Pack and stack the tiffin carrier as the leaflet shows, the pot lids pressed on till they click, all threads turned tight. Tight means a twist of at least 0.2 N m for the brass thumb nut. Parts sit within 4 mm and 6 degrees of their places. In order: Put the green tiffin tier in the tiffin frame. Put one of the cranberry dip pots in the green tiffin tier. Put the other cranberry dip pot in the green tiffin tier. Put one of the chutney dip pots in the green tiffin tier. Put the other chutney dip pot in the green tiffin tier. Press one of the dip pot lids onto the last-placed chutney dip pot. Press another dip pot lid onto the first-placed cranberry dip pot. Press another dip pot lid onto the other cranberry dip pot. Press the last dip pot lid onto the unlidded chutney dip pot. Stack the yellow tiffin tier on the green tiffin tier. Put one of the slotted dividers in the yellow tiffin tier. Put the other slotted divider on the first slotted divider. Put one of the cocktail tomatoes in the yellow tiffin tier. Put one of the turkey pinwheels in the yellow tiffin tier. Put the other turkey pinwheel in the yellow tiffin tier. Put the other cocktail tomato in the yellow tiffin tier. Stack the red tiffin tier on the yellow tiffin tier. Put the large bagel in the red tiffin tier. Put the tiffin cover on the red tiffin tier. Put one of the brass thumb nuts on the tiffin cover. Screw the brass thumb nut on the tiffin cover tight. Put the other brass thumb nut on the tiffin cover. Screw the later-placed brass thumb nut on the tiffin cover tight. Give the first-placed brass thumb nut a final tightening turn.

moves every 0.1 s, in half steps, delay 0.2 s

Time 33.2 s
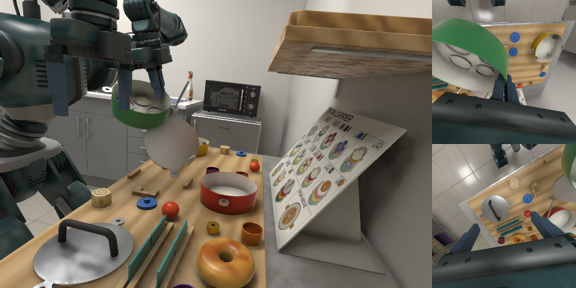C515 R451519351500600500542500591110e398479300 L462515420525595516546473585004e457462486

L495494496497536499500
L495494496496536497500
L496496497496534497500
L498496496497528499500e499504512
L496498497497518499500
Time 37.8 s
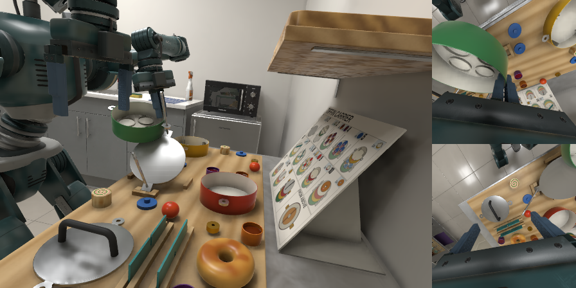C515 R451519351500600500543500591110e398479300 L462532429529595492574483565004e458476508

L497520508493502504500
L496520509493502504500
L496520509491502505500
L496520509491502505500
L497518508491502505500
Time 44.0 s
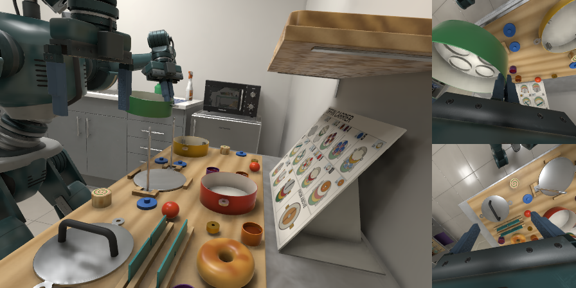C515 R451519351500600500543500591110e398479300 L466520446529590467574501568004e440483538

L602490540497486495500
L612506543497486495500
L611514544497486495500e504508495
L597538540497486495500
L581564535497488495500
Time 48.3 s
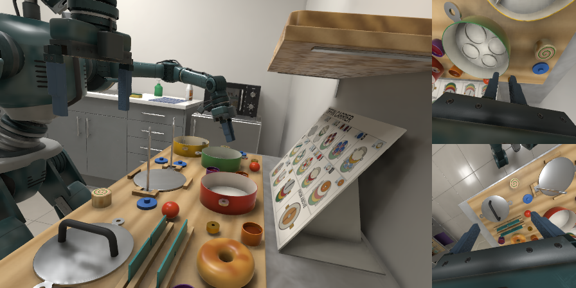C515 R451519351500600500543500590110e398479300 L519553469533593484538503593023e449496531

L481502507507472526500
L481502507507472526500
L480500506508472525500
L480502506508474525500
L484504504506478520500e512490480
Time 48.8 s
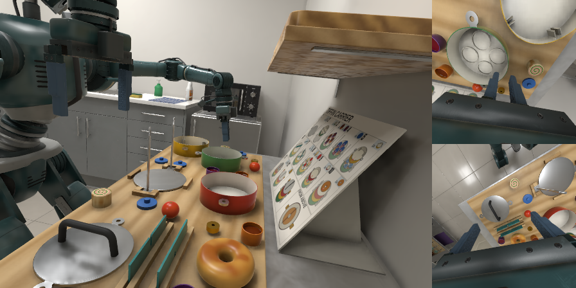C515 R451519351500600500543500591110e398479300 L514554471513599495513503599023e453495525

L488510504506484515500
L495512503502492508500
L496516500
L500510500
hold
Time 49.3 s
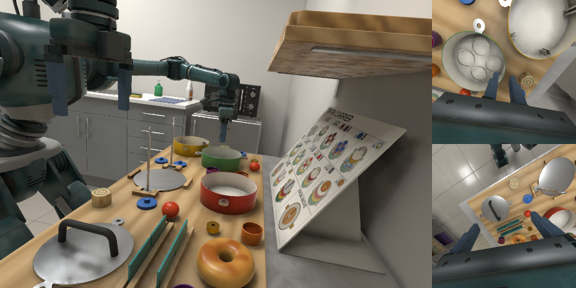C515 R451519351500600500543500591110e398479300 L511556472500600501498499600023e455494521

hold
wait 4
L500516500
L501530502
L501540502
L501536502
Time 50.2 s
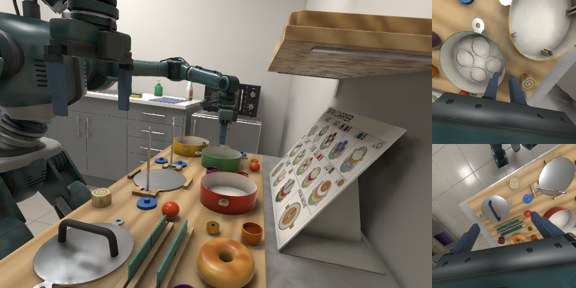C515 R451519351500600500543500590110e398479300 L511559472500600501498499600023e455496521

L498530501
L500520500
hold
hold
hold
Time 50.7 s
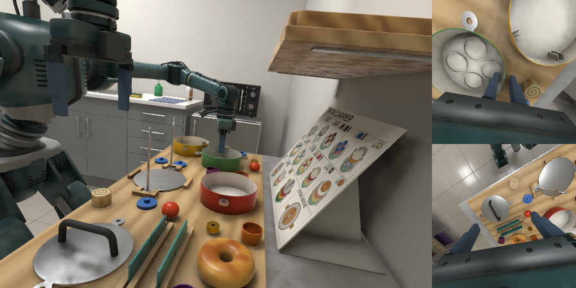C515 R451519351500600500543500591110e398479300 L511566472500600500498500600023e456499521

L500500500500500500477
hold
hold
hold
hold
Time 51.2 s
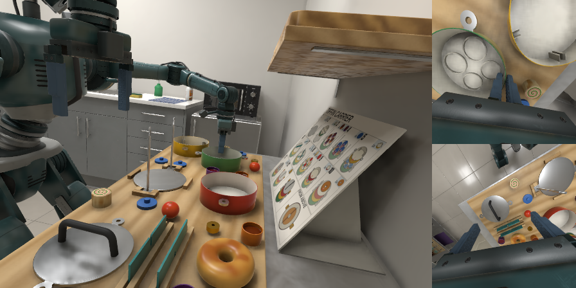C515 R451519351500600500543500591110e398479300 L512566472500600500498500600005e456499521

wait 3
L499478498
L497452495500502500500
L492424480500514500500
L487410466498526501500e501462493
L481402454498536501500e505456484
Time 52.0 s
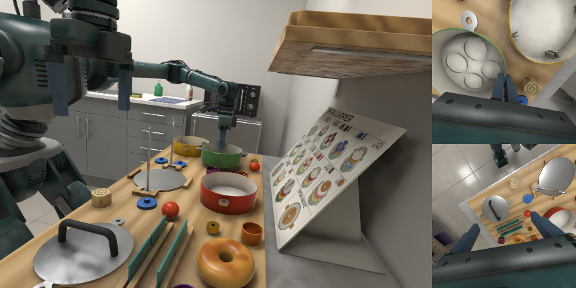C515 R451519351500600500543500591110e398479300 L511558470500600501502499600005e455496521

L479398450500538500500e505454479
L478400448500540500500e507456474
L478402448498540501500e506458472
L477402447498540501500e506458468
L478408448498538501500e505460466
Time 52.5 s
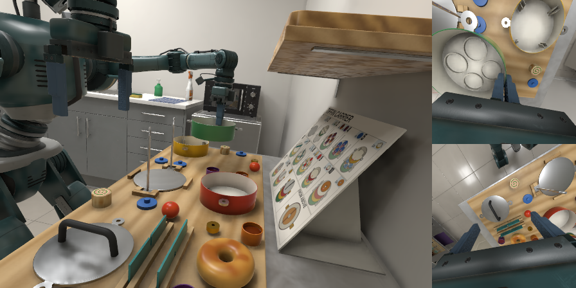C515 R451519351500600500543500590110e398479300 L505532458500600501536499593005e457485515

L478428448500538500500
L476452449500540500500
L476476449498540501500
L476490449497540499500
L476500449497538499500
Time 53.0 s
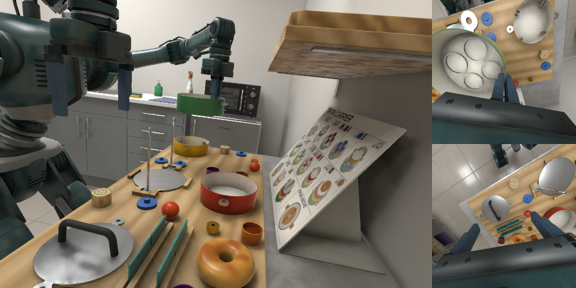C515 R451519351500600500543500591110e398479300 L499516445500600501566499575005e459477507

L476502449500538500500
L478500448498540501500
L478500448498540501500
L476500449498538501500e507494465
L476502449500538500500
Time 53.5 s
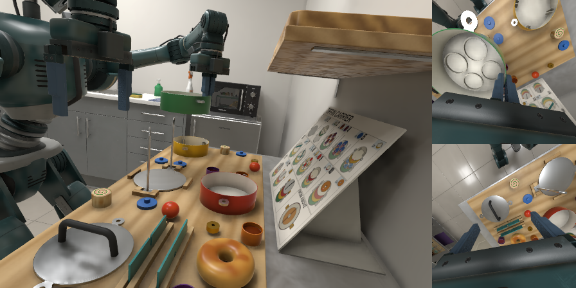C515 R451519351500600500543500591110e398479300 L493516432500600500588500547005e461478499

L476500449500540500500
L476500449498540501500
L476500449498538501500
L476502449498538501500
L477502451500540500500
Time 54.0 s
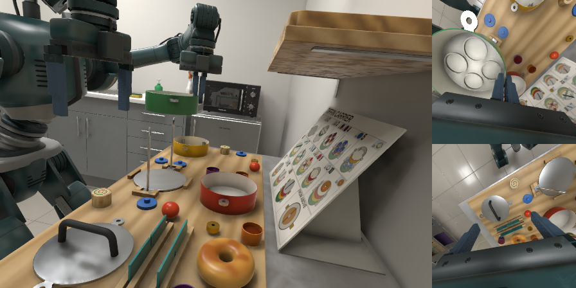C515 R451519351500600500543500590110e398479300 L486517419500600500599500514005e463477489

L478504453500538500500
L482516462500530500500
L486528473498520501500e503508480
L491544487e504514495
L495550496
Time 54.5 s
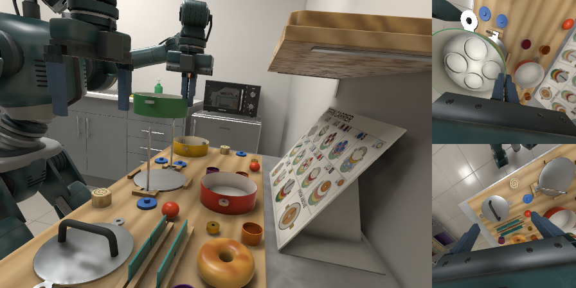C515 R451519351500600500543500591110e398479300 L481520408500600500599500484005e464479480

L500540500501500502500
L501524502
L500510500
hold
hold
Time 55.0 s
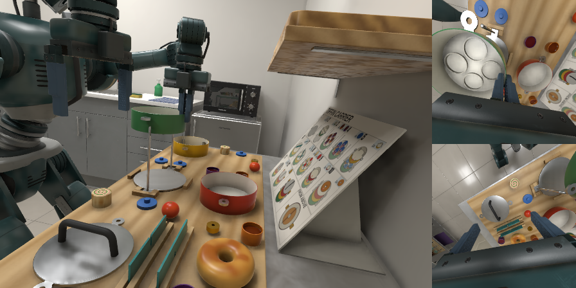C515 R451519351500600500543500591110e398479300 L481529407500600500599500483005e465483481

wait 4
L510506497502502499500
L518512495501504497500
L516514496
L506512499
L500512500
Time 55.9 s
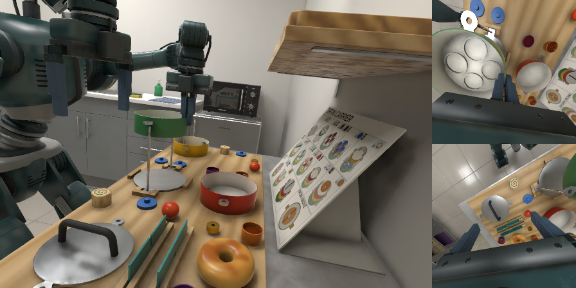C515 R451519351500600500543500590110e398479300 L484531407501600500598499482005e465484480

L500516500
L500530500
L500542500
L498554501
L498560501e504524503
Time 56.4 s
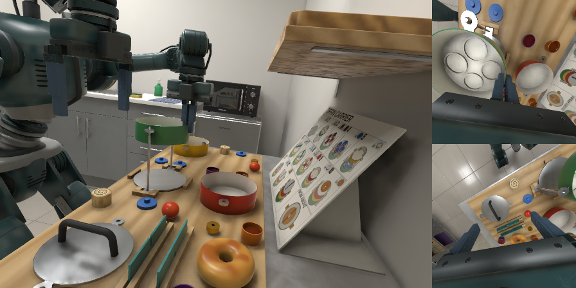C515 R451519351500600500543500591110e398479300 L484538407501600500598499482005e465488480

L498562501
L498562501
L497564499
L498562501
L497556499
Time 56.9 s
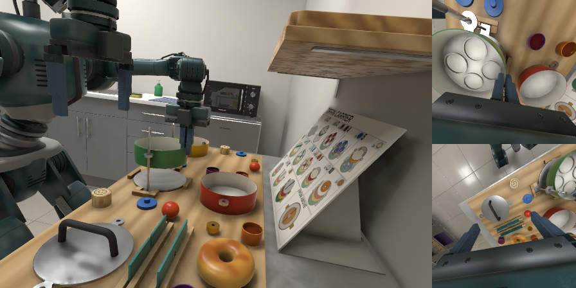C515 R451519351500600500543500591110e398479300 L484554407501600500598499482005e466495480

L498548501
L498534501
L498520501
hold
hold
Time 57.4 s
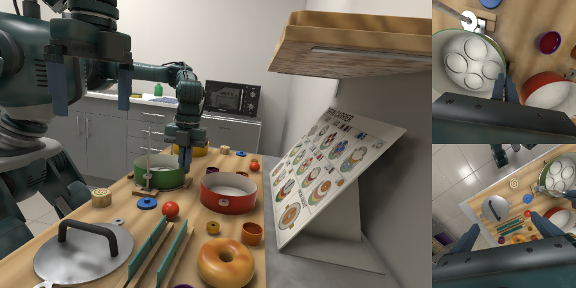C515 R451519351500600500543500591110e398479300 L484565407501600500598499482005e466501480

hold
L498502501500500500510
hold
hold
hold
L500488500
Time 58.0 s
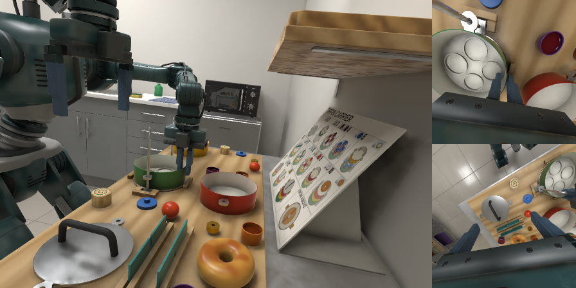C515 R451519351500600500543500591110e398479300 L484565407501600501598499482015e466502480

Re500500500 L500468500e500476500
L503446501500498500537
L507430505500494500500
L515440512500486500500
L524472521500474500500
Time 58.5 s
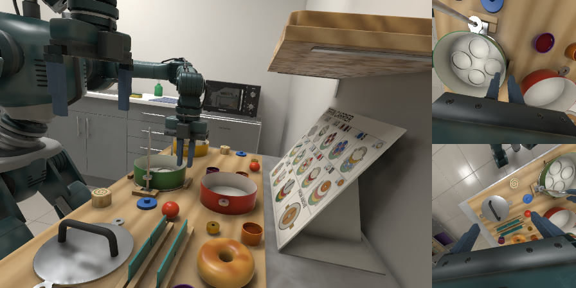C515 R451519351500600500543500590110e398479300 L484555407501600500599499484027e466496480

L532502526500464500500
L536514531500462500500
L534516532500462500500
L534516532500462500500
L533516530500462500500e498498514
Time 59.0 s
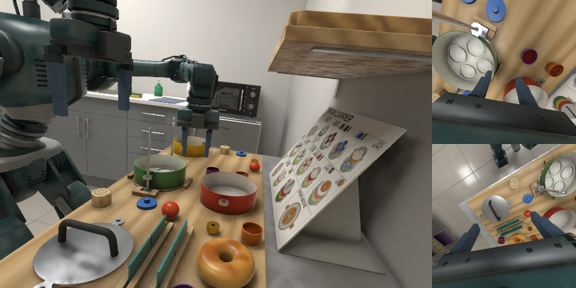C515 R451519351500600500543500591110e398479300 L492554414501600500599499513052e466496485

L535516529500462500500e499500512
L536514531500462500500
L534516532500462500500
L530518527500466500500
L522518520500474500500
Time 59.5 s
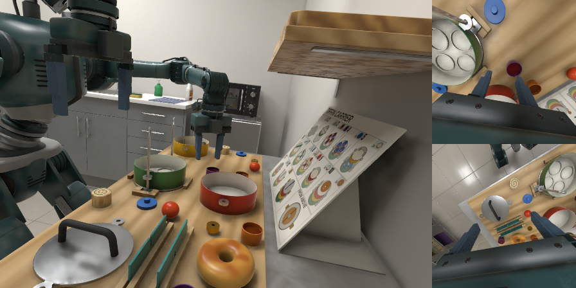C515 R451519351500600500543500591110e398479300 L501558422501600500589499545052e466497488

L513518511502484499500
L505518506
L502512499
L500506500
hold
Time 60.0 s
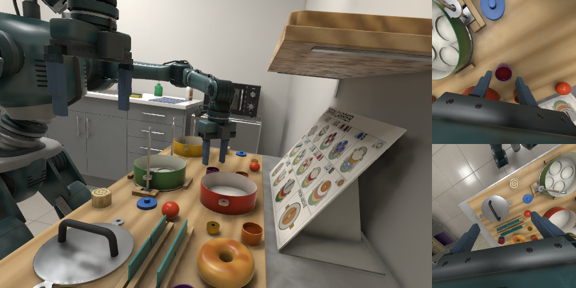C515 R451519351500600500543500591110e398479300 L504562425501600501582499557052e466499489

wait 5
L499512498497500499500
L501524497
L499530498
L499528498
L499522498
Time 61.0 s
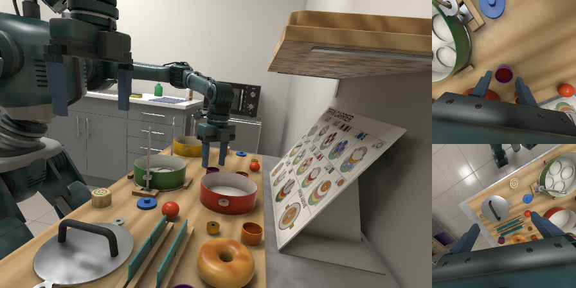C515 R451519351500600500543500591110e398479300 L504565424501600500582499557052e466502489

L500516500
hold
hold
L500500500500500500460
L500500500500500500460
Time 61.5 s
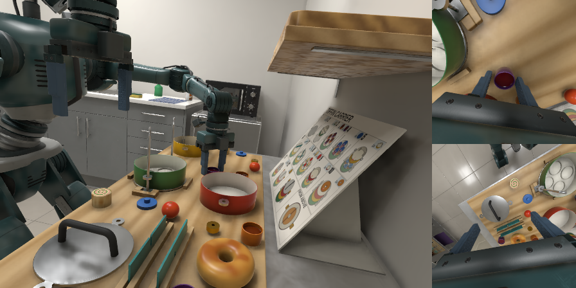C515 R451519351500600500543500591110e398479300 L504569424501600500582499557052e466504489

L500500500500500500460
L500500500500500500460
hold
hold
L499476498
L493454495500498500500e500472504
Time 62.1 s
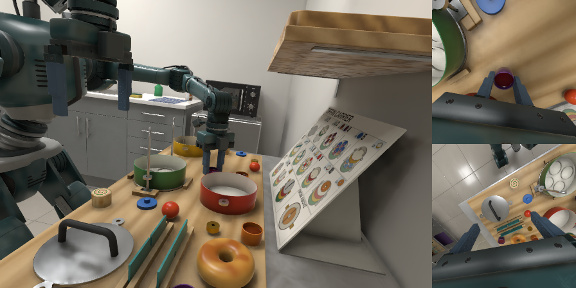C515 R451519351500600500543500591110e398479300 L504569424501600500582499557040e466504489

L482446487498484501500e498466505
L468454481500470500500
L458458475500464500500
L453460470500462500500
L450466469498460501500
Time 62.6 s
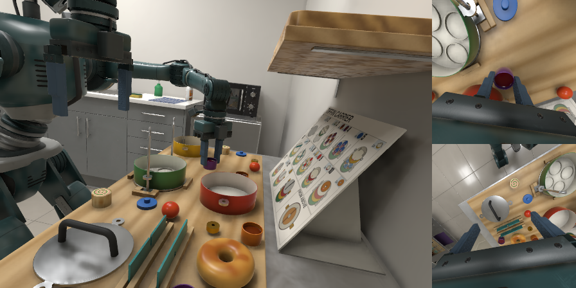C515 R451519351500600500543500591110e398479300 L500559421502600500574499568040e466497489

L450472469499460503500
L450480469499460503500
L451488471500460500500
L451494471500460500500e500486482
L454496472500460500500e500488482
